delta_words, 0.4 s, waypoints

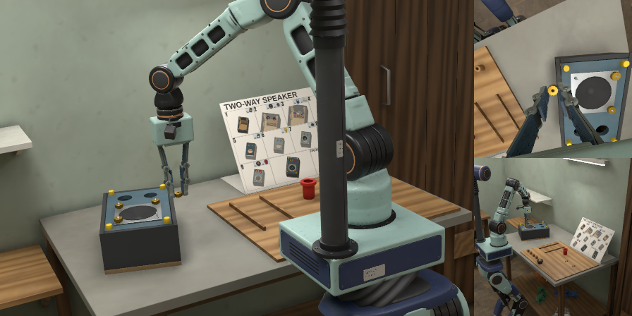R -191 610 1673, 0 100 0, -95 0 -32, 21. Base. Camera 796, -2 31 95, 100 7 0

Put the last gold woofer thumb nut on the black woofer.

R left 53 down 4 near 11 ccw 33 tipleft 1 close 12 B500500500
